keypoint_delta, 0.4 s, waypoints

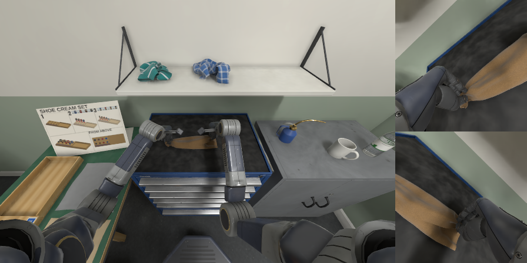R 81 546 483, -4 100 8, -14 -8 99, 0, tips 16 44 121, 20 58 125, 5 55 124, -12 53 122, -28 55 109. L -153 562 472, 4 100 3, -1 3 -100, 0, tips 15 -36 125, 22 -51 126, 4 -50 125, -13 -47 122, -27 -49 110. Base. Head 0 46. Camera 1550, 0 72 70, 100 0 0

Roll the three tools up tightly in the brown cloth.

R500500502500500496500500496t500507497i500492497m499499499r500501500l500501500 L501509503500500499500501490t502480493i498512495m501504498r500499500l500500500 B500500500
